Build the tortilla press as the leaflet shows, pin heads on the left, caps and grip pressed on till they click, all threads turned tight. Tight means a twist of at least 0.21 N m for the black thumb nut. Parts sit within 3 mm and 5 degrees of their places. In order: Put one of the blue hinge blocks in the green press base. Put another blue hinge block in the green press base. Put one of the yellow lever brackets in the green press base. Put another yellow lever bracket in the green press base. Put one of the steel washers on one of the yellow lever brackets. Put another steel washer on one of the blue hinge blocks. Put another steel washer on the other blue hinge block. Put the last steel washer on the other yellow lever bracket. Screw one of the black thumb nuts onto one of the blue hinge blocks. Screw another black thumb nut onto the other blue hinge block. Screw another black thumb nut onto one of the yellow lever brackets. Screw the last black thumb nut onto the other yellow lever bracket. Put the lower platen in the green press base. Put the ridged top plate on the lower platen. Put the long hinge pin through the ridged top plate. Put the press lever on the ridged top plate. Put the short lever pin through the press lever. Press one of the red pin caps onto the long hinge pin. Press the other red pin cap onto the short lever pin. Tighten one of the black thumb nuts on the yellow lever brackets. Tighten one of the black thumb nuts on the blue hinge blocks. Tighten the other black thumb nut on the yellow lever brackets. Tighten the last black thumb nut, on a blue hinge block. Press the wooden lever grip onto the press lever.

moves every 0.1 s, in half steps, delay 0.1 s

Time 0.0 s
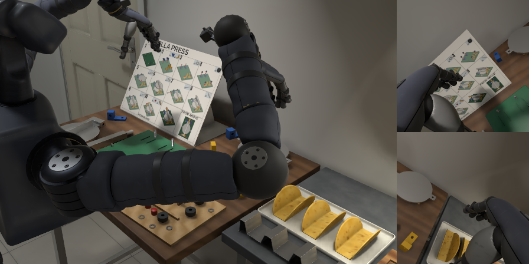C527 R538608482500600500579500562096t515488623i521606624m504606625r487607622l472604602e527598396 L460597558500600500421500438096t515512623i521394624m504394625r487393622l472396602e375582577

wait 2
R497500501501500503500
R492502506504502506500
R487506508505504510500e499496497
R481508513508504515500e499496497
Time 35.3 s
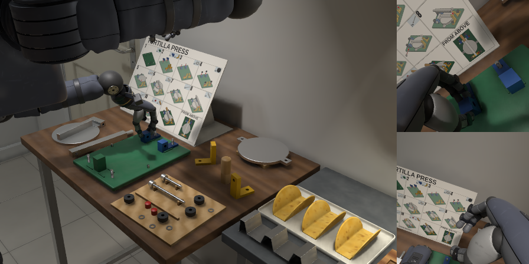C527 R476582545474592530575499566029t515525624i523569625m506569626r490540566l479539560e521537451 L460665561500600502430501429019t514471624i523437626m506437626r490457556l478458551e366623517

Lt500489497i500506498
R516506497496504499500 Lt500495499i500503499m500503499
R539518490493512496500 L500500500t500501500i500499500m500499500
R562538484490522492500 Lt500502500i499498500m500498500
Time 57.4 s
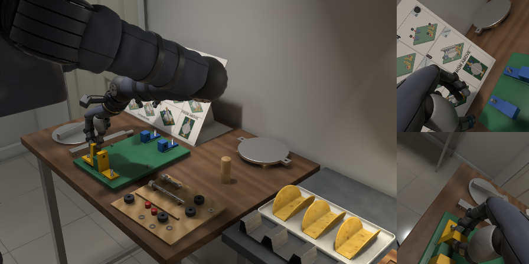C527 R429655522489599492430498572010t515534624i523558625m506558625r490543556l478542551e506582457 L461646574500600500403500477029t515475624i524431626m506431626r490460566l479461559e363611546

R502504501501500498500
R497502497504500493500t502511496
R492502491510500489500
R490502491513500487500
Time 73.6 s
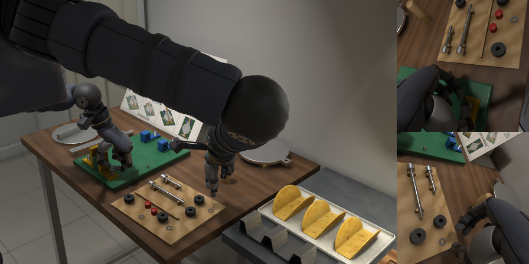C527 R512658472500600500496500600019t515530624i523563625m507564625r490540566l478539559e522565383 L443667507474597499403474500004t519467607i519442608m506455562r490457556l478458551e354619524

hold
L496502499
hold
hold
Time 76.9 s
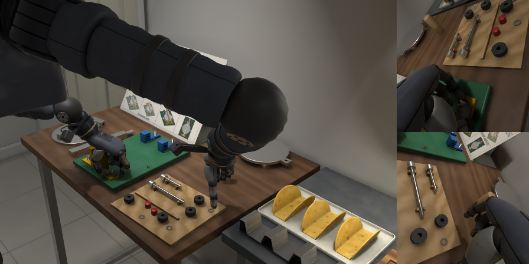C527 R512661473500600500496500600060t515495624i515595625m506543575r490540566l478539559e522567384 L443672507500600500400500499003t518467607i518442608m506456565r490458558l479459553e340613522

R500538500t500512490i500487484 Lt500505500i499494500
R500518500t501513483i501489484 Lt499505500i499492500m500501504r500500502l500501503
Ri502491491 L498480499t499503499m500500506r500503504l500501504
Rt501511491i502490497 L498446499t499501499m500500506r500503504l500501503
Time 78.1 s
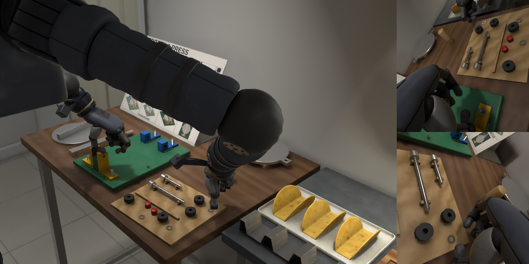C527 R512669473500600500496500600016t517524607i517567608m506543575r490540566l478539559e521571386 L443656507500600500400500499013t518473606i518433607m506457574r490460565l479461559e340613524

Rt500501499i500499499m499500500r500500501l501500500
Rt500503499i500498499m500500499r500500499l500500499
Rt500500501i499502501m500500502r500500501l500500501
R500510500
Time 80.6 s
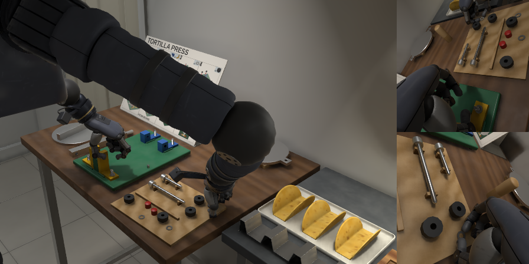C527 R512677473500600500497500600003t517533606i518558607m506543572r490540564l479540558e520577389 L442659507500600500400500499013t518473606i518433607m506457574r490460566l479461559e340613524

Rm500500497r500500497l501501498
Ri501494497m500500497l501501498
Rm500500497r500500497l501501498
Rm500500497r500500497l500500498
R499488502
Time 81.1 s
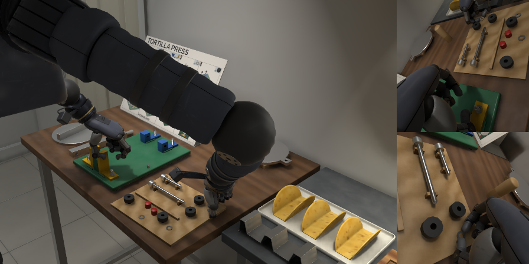C527 R512677473500600500497500600003t518533607i518558608m506543568r490540560l479540555e520577389 L442659507500600500400500499013t518473606i518433607m506457574r490460566l479461559e340613524

R497464510m500500497r500501498l500500498
R489446534498498499500e515476513
R476444566494496500500t500505497i501496498m500501497r499501498l500501498e521482547
R468452593492496499500t500503498i500497499m500501499r499501499l500501499e521494578
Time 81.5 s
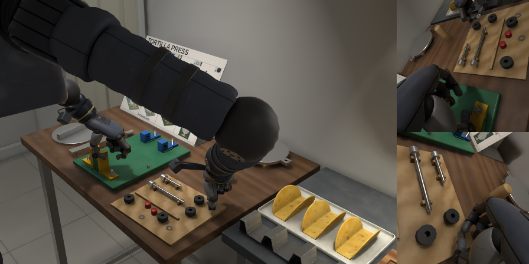C527 R511671476500600499497501600003t518533607i518558608m506544565r491541558l479541552e521574389 L443659507500600500400500499013t518473606i518433607m506457574r490460566l479461559e340613524

R464464604490494499500m500501501r499501500l500500501e515504595
R463474606490494499500m500500502r500501502e508508604
R462480605490494499500m500500502e501506612
R463484606492496499500e494502616
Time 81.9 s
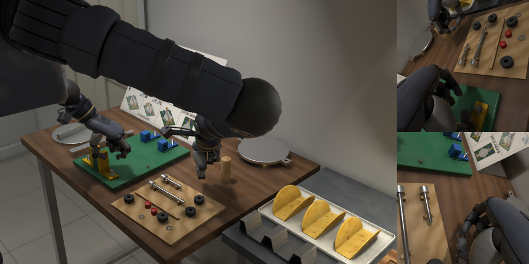C527 R503663497501600492493508599003t518533606i518559608m506545565r490542557l478541553e524575408 L442660507500600500400500499013t518473606i518433607m506457574r490460566l479461559e340613524

R462488605492496499500
R461492607490494499500
R462494610490494499500i501496498m500500501l501500501
R463498608492494498500
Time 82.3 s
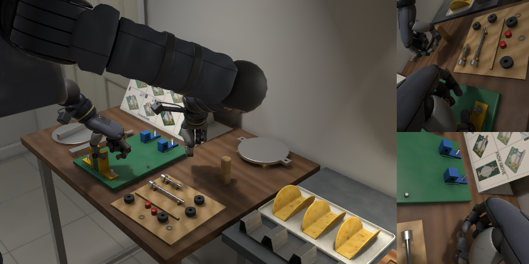C527 R495660519502599485489515598003t518533606i518559608m506544566r490542559l478541553e521575434 L443659507500600500400500499013t518473606i518433607m506457574r490460566l479461559e340613524

R462504605492494498500t500504498i501495497m500500499r500500499l500500499
R463508600492494498500m500500498r500500498l500501498
R468512593492494498500t500505498i501494497m500500497r500501498
R474518574494496498500t500506497i501493496r500501498e416528576
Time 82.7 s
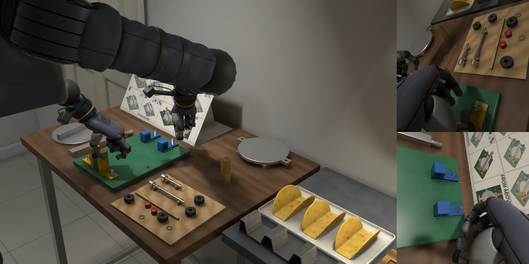C527 R487661542503598478484522596003t518533606i518558608m506544565r490542558l478541553e508577458 L443659507500600500400500499013t518473606i518433607m506457574r490460566l479461559e340613524

R483524551496498499500l500500499e426534547
R492522525m500501499e450528526
R499512508501500498500
Ri501494497
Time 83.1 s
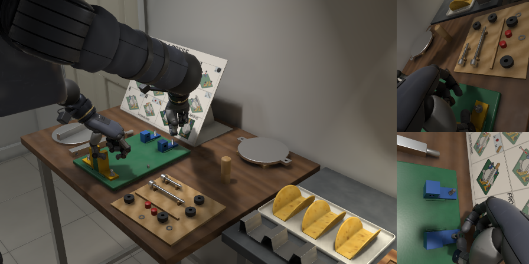C527 R483665554504597474482526595003t518533607i518558608m506545563r490543556l478542551e492583469 L442659507500600500400500499013t518473606i518433607m506457574r490460566l479461559e340613524

Rt500504498i501496498
Rt500503499m500499502r500500501l501500501
R500500500m500499503r500499502l501499502
R500504500
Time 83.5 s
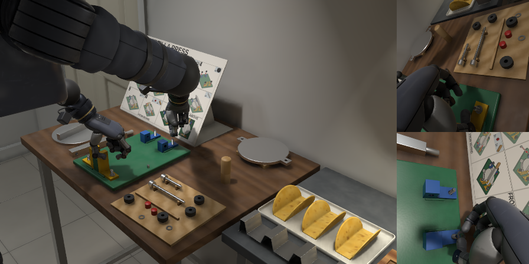C527 R483666554505597475483526595004t518533607i518558608m506545563r490543556l478541551e492583470 L443659507500600500400500499013t518473606i518433607m506457574r490460566l479461559e340612524

R501506498498500499500m500500502r500499502l500499502
R501506498
R501506498
hold
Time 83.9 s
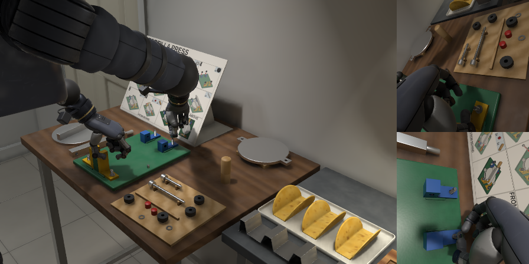C527 R483667553505596474483527595003t518533607i519558608m506544566r490542559l478540553e491584470 L442659507500600500400500499013t518473606i518433607m506457574r490460566l479461559e340612524

hold
hold
R500504500499500502500
R499508502499502504500
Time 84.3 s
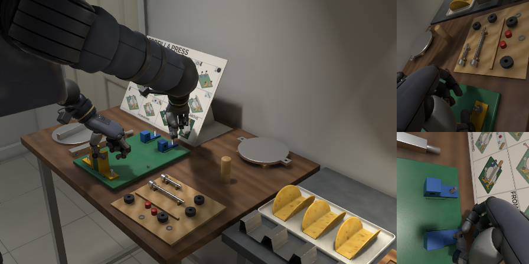C527 R483667553505596474483527595003t518533607i519558608m506544566r490542559l478540554e491584470 L442659507500600500400500499013t518473606i518433607m506457574r490460566l479461559e340612524

hold
R498504499
hold
R501502496
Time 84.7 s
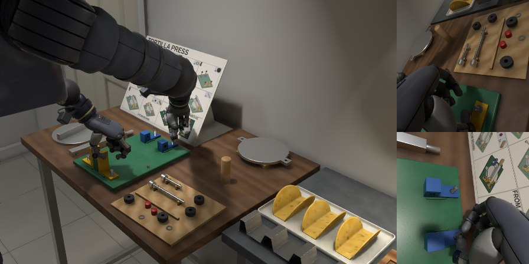C527 R483668553503596473483527595003t517533607i519558608m506544566r490542559l478540554e489584471 L442659507500600500400500499013t518473606i518433607m506457574r490460566l479461559e340612524

R501502496t501504498
hold
R501502498
R500504500
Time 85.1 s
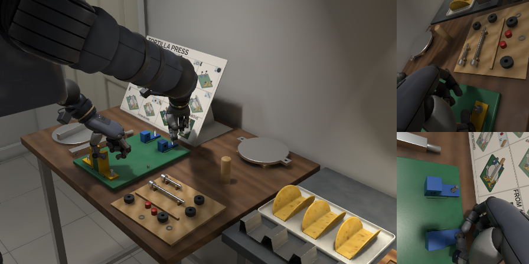C527 R483669553503596473483527595003t518533607i519558608m506544566r490542559l478540554e489585470 L442660507500600500400500499013t518473606i518433607m506457574r490460566l479461559e340612524

hold
hold
hold
R501502498510500501500
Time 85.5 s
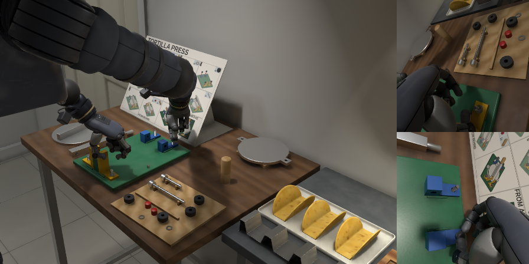C527 R483669553503596473483527595003t518533607i519558608m506545566r490542559l478540554e489585471 L442659507500600500400500499013t518473606i518433607m506457574r490460566l479461559e340612524

R501506498520500502500
R501508496524498504500
R499508496526498504500
R499508496526500504500
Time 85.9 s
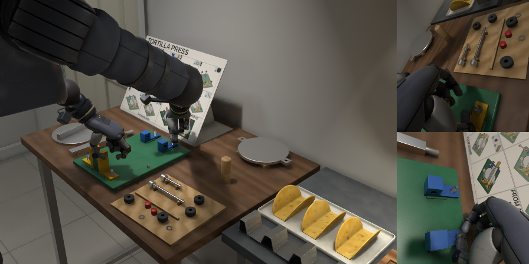C527 R483671553502599487482513597003t518533607i519558608m506544566r490542559l478540554e494588465 L443659507500600500400500499013t518473606i518433607m506457574r490460566l479461559e340612524

R499508497522500503500
R501506498512500502500
R501504498t500505497m500500499r500501499l500501499
hold
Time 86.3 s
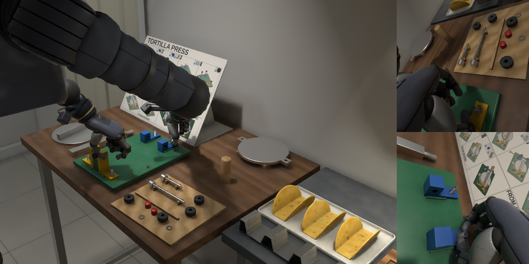C527 R483672553500600500482500598003t518533607i519558608m506545566r490542559l478540554e497591458 L442659507500600500400500499013t518473606i518433607m506457574r490460566l479461559e340612524

R500502500m500500498r500501498
Rl501500499
hold
Rt500504498 L503498497
Rt500501500i500499500l500500501 L517492480
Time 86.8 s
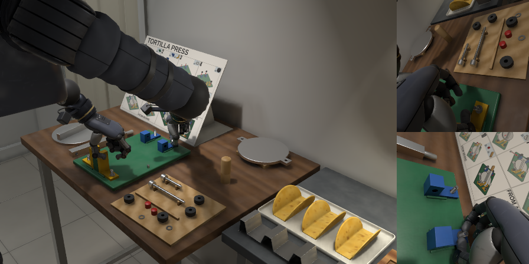C527 R483672553500600500482500598003t518533607i519558608m506545564r490543557l479541552e497591458 L442659507500600500400500499013t518473606i518433607m506457574r490460566l479461559e340612524

R500498500t500499500i500501500 L535486459
Rt500498500i500502500 L555488436500502500500
Rt500496500i500504500 L568494421
R501500498502500501500t500494500i499508500m500499504r500499502l500500502 L573500412500504500500
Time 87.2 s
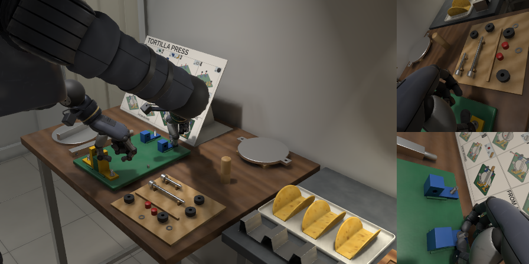C527 R483672553500600500482500598004t517532607i519559608m506544564r490543557l478541553e497591458 L449658499500600500400500500013t518473606i518433607m506457574r490460566l479461559e348618517

R501494498m500500506r500497504 L573504412
R504470493m500500506r500498506l501498503 L572508414501502498500
R512442483500498500500m500500506l501498503e548470476 L572512414501502498500
R531428457500492500500r500500504l500500503 L572516414498504499500
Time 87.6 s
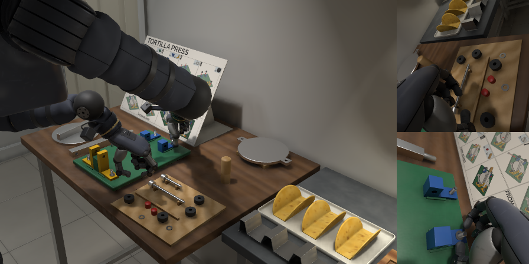C527 R483670553500600500482500598014t517527607i518566608m506544569r490540561l478541555e499591456 L465658481500600500400500502013t518473606i518433607m506457574r490460566l479461559e365625502

R548428429500488500500l500500502 L570518414498504499500e577502456
R561440410498484499500m500500501r500500502l500500502 L565522422e580500488
R566452402497484501500m500500501 L555528434501502498500e579498515
R568462400499484502500 L538532455e563496525
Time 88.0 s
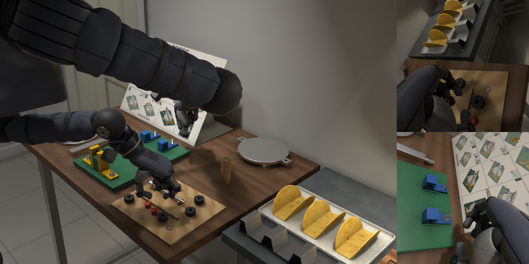C527 R492655540501600501474500597014t518526607i518567608m506544573r490540565l478540558e514582442 L480662462500600500400500504013t518473606i518433607m506457574r490460566l479461559e382626494

R568470400499482502500 L521532475e541496522
R567476398497482501500 L508520490e520498515
R567480398498484499500 Le506500506
R565486403500486500500
